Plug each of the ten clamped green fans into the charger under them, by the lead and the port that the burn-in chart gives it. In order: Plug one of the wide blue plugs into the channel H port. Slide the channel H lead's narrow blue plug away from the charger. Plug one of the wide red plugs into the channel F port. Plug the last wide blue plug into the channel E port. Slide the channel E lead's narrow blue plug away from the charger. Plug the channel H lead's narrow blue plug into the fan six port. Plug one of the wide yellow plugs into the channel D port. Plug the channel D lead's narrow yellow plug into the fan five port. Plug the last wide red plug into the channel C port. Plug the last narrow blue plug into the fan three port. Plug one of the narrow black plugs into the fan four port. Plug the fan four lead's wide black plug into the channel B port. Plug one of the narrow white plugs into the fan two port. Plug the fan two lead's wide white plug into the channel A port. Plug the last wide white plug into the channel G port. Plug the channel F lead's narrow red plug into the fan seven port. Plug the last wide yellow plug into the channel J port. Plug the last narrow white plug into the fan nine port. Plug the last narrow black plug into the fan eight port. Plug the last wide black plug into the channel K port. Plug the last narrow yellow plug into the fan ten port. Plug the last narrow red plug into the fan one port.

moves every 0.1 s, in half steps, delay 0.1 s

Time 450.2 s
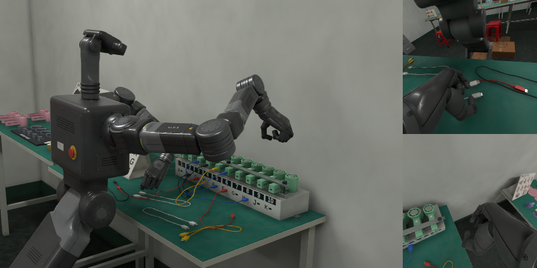C514 R559609674496596529597511480011t518528607i518565608m507544574r490540566l479540560e505587597 L439684758461591510524500597010t517471606i518435608m506457574r490459566l478461560e411600804

L493536505500466500500
L496526501500496498500
L498516500500522498500
L498508498500546498500
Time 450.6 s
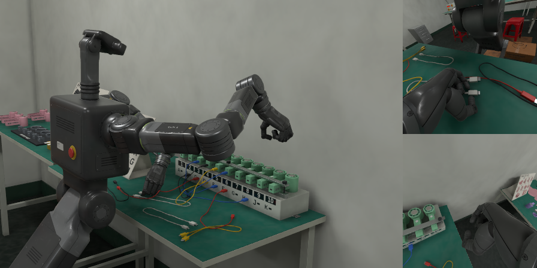C514 R559609674496596529597510480011t518528607i518565608m507544574r490540566l479540560e505587597 L438690758460591503508500600010t517471606i518435608m506457574r490459566l478461560e405604807

L498502498500554500500
L498502498500546500500
L498504502500528500500t499501500
hold
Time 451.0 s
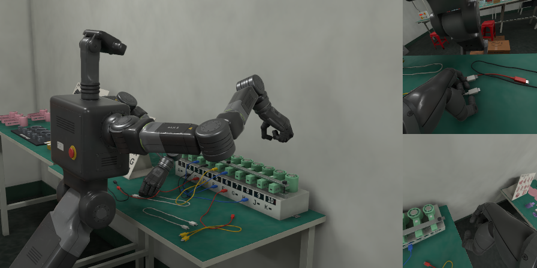C514 R559609673496596529597511480011t518528607i518565608m507544574r490540566l479540560e505587597 L438691758463592515538500593010t519471606i518435607m506457574r490459566l478461560e413605802

Lt498501501
Li499499501
L496504501
Lt497502501
Lt499496501i500504501
L498504502
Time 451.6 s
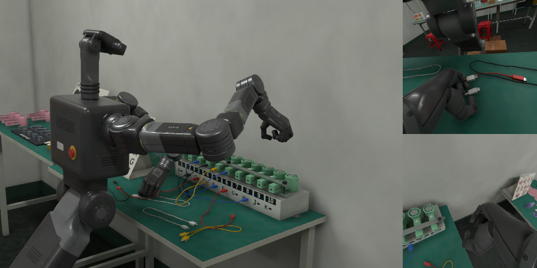C514 R559609674496596529597510480011t518528607i518565608m507544574r490540566l479540560e505587597 L438691758463592516540500592010t518471606i518435607m506457574r490459566l478461560e414605801

Li500504501
Lt499497500i500505500
Li501505500
Lt499498500i501505500
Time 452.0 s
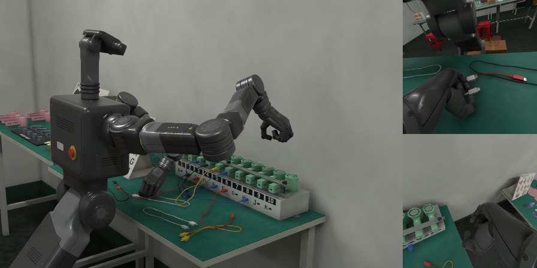C514 R559609673496596529597511480011t518528607i518565608m507544574r490540566l479540560e505587597 L438691758463592516540500592005t518468606i518439608m506457574r490459566l478461560e414605801

Lt499497500i500505500
Lt499500499i500501499
Lt499497498i500503498m500500498r500500498l500500498
Lt500495497i501505497m500500497r500500497l501500497
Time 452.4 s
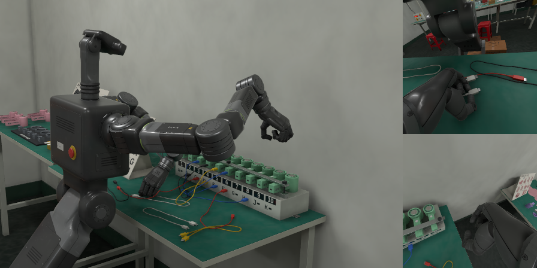C514 R559609673496596529597511480011t518528607i518565608m507544574r490540566l479540560e505587597 L438691758463592516540500592002t518467606i518442608m506457574r490459566l478461560e414605801

Lt500494498m500500497
Lt500494498i501506498m500500497r500500497l501499497
Lm500500497r500500497
Lm500500497l500500498
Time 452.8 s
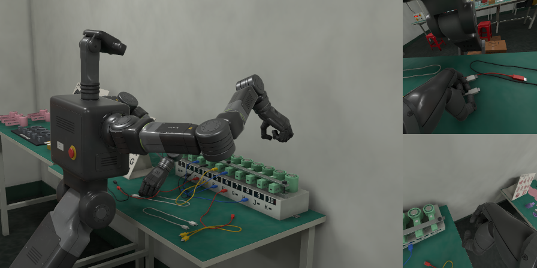C514 R559609674496596529597511480011t518528607i518565608m507544574r490540566l479540560e505587597 L438691758463592516540500592002t518466606i519442607m507457570r490460562l479460556e414605801

Lm500500497r500500497l500500498
hold
L498500502m500500497r500499497l500499498
L498496502
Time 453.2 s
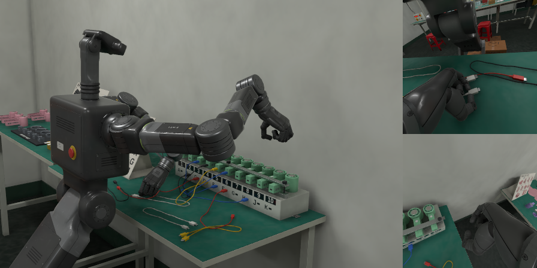C514 R559609674496596529597511480011t518528607i518565608m507544574r490540566l479540560e505587597 L438691758463592516540500592002t518466606i519442607m507457567r490460559l479460554e414605801

L498486502m500500497r500499498l500499498
L498474502t500495498m500499498
L498462502t500498499i501504498r499499499
L496456501i500503498m500499500
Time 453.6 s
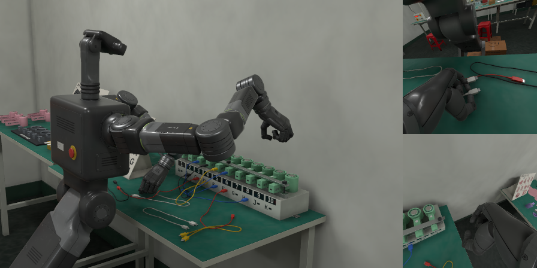C514 R559609674496596529597511480011t518528607i518565608m507544574r490540566l479540560e505587597 L438688759463592516540500592002t518466606i518442608m507456564r490459557l478459552e413603802

L498458500m500500501r500499501l500500501
L498466500m500500502
L498480500
hold
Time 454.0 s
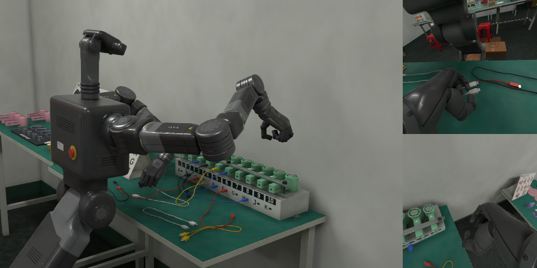C514 R559609674496596529597511480011t518528607i518565608m507544574r490540566l479540560e505587597 L438681759463592516540500592002t518466606i518442608m507456565r490458558l478459552e412599803

hold
L498498502
hold
L499492504500506500500
L502482509500514500500
L508478520500528500500
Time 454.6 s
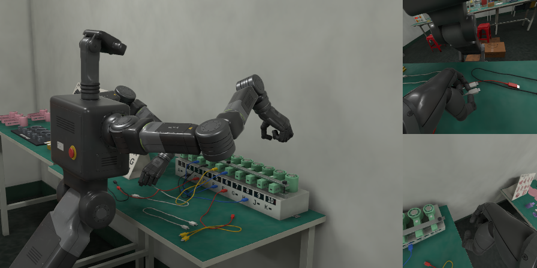C514 R559609674496596529597511480011t518528607i518565608m507544574r490540566l479540560e505587597 L438680759463591517542500591002t518466606i518442608m507456565r490458558l478459552e412598803

L512484533500544502500
L517494540500558502500e545492470
L518500544502562502500l501501501e545492468
L518502544502564502500i501504498l501500500e541492469
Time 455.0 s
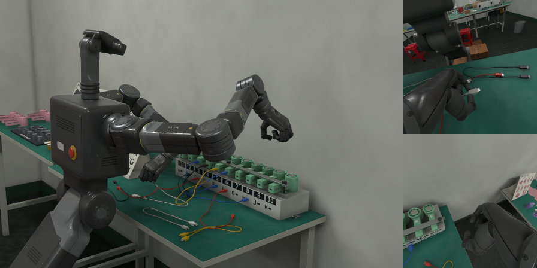C514 R559609674496596529597511480011t518528607i518565608m507544574r490540566l479540560e505587597 L442678766469591527568501574002t518466606i518442608m507456565r490458558l478459552e417596800

L516500544502562502500t501497499i501505498m500500499r500500499e532492474
L516498542502562500500t501496498i501506497m500500498l500499499e527488477
L519492540502562500500i501505498r499499498l500499499
L519490536502562500500t500497499i501504498
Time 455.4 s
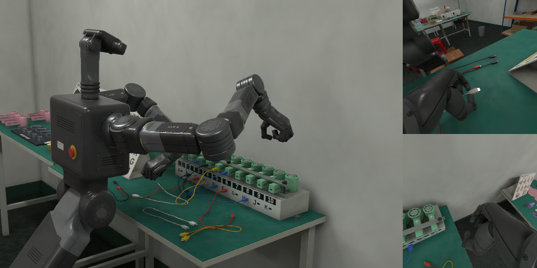C514 R559609674496596529597510480011t518528607i518565608m507544574r490540566l479540560e505587597 L447678776484591539594501535002t519466606i518443608m507456564r490457557l478458552e424594794

L522484533502562502500t500498499i501503498r499500500
L524478531502562500500m500500501r500501501l500501500
L523474529502562500500m500500502l500501501
L523470529504562501500r500500501
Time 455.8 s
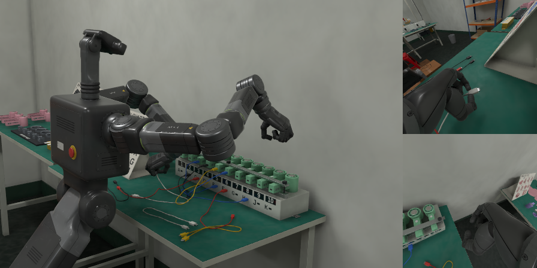C514 R559609674496596529597511480011t518528607i518565608m507544574r490540566l479540560e505587597 L451675781499590543600502499002t519466606i519442608m507456564r490458557l478458552e426590792

L524468525504562501500r500500501
L528466526502562500500e486472507
L530466526502562498500e479476514
L537466528502562498500
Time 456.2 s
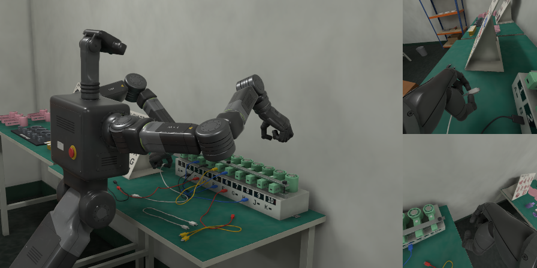C514 R559609673496596529597511480011t518528607i518565608m507544574r490540566l479540560e505587597 L458669786516590541591503458002t519466606i519442608m507456565r490458558l478459553e425583792

L550464528502562498500
L562470526502554500500
L570482526502540498500
L565496523502524498500
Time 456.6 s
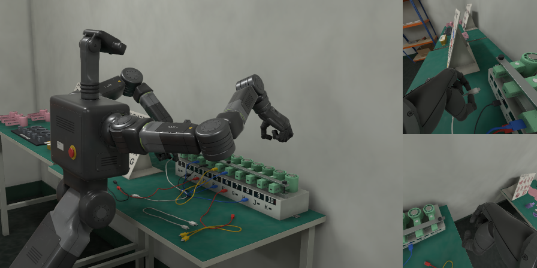C514 R559609674496596529597510480011t518528607i518565608m507544574r490540566l479540560e505587597 L470663792531589533567504426002t519466606i519442608m507456565r490458558l478459553e422577793

L551506522500514498500
L531512516t500497499i500504498r500500499
L518510514t500498499m500500499
L509508508i500503498l501500500e502520502
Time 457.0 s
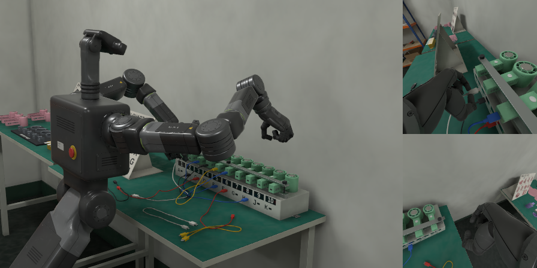C514 R559609674496596529597511480011t518528607i518565608m507544574r490540566l479540560e505587597 L479665795534589531562504422002t519466606i518442608m507456565r490458558l478459553e424579792

Lm500500501r500500501
Lm500500501
Li501503499
hold
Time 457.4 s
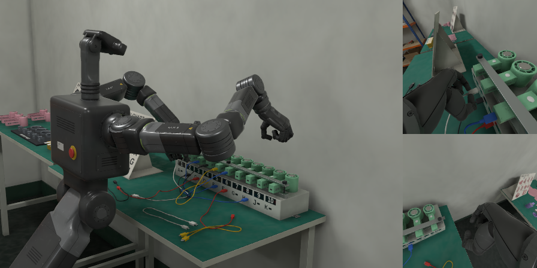C514 R559609674496596529597511480011t518528607i518565608m507544574r490540566l479540560e505587597 L479665796534589531562503422002t519466606i518442607m507456566r490458558l479459553e424581793

hold
L500496502497500506500
L501494504494500509500
L503492505493500513500
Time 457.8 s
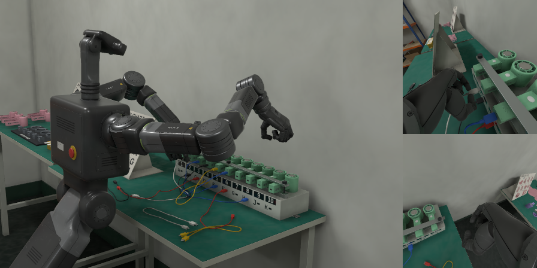C514 R559609674496596529597511480011t518528607i518565608m507544574r490540566l479540560e505587597 L479665796532590530562504422002t519466606i519442608m507456566r490458558l479459553e424581793

L501492504493500513500
L502494502
L501496504497500504500
L501498504
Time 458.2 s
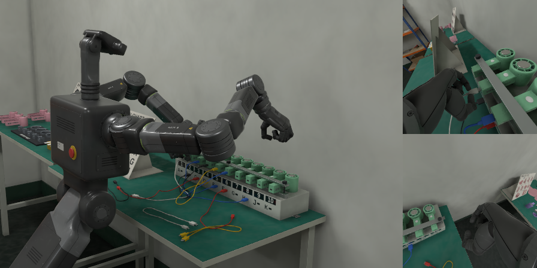C514 R559609674496596529597511480011t518528607i518565608m507544574r490540566l479540560e505587597 L480664797526593527562505421002t519466606i519442608m507456566r490458558l479459553e424581792

L501498504
hold
hold
L500498502t500497499i500505498
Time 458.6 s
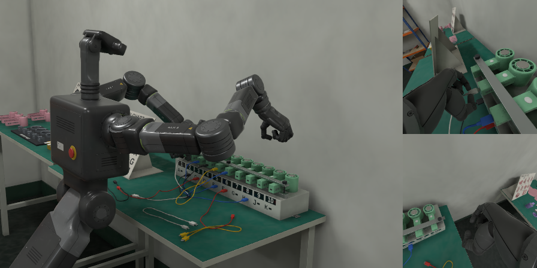C514 R559609674496596529597511480011t518528607i518565608m507544574r490540566l479540560e505587597 L480664797525593526562505421002t518466606i519442608m507456566r490458558l479459553e424581792

Lt501493497i501508496
L502498502t502489495i502511493m500500499r500500499
Lt502487494i503513492m500500498r500499498l500500499
L503498505t502486493i503514491
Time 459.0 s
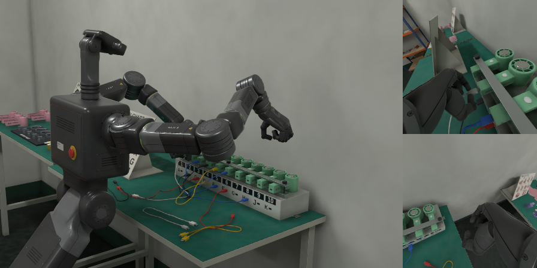C514 R559609674496596529597511480011t518528607i518565608m507544574r490540566l479540560e505587597 L480664797525593526562505421002t518466606i518443608m507456565r490458558l479459553e424581792

L505498507500498500500m500499498l500499499e502510500
L507498507500496500500t502485492i503515491e501522504
L507500507r500500499e499522506
L507500507500498498500
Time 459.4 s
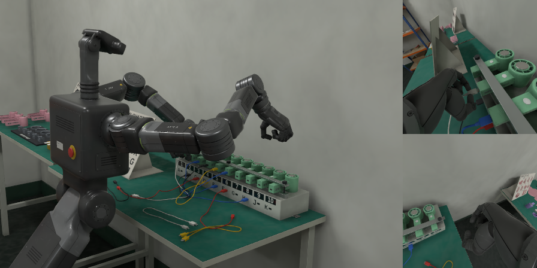C514 R559609673496596529597510480011t518528607i518565608m507544574r490540566l479540560e505587597 L481664797525593527563505422002t517466606i519442608m507455563r490457557l478458551e424583793

L505498507500498498500
hold
hold
hold
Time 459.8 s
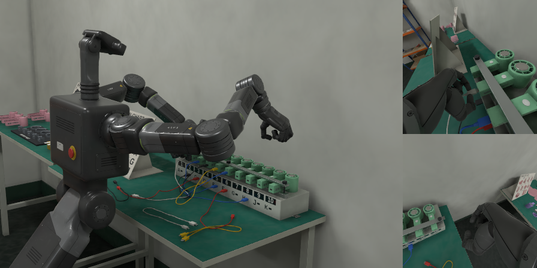C514 R559609673496596529597510480011t518528607i518565608m507544574r490540566l479540560e505587597 L481664798525593527564505423002t516466606i519443608m507455563r490457556l478458551e424584793

Lt505480488i504520485
Lt505478487i504521484
L503500505500498500500
hold
L505500507500498500500
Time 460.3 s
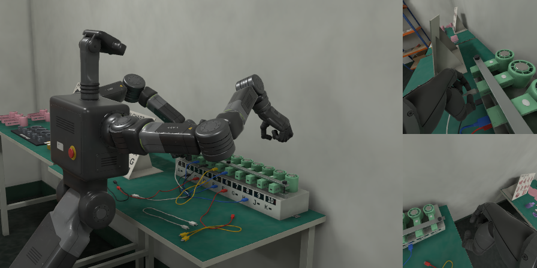C514 R559609673496596529597510480011t518528607i518565608m507544574r490540566l479540560e505587597 L481664798525593527564505423002t516466606i519443608m507455563r490457556l478458551e424584793

L506498509500496500500
L508498510
L512496511500494500500
L514498513
